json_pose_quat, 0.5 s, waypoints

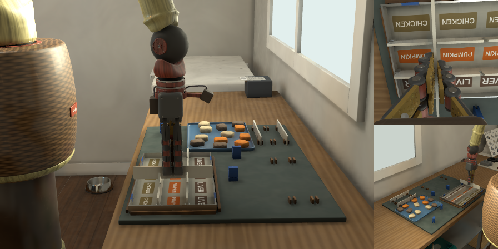R 496 -254 87, 0 -1 -100, -4 100 -1, 3. Camera 583 -1283 487, -5 96 -28, 100 5 -2
{"arm": {"position": [0.496, -0.254, 0.087], "rotation": [0.001, 0.018, -1.000, 0.005], "gripper": 0.003}}

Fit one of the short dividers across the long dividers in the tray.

{"arm": {"position": [0.497, -0.253, 0.052], "gripper": 0.000}}
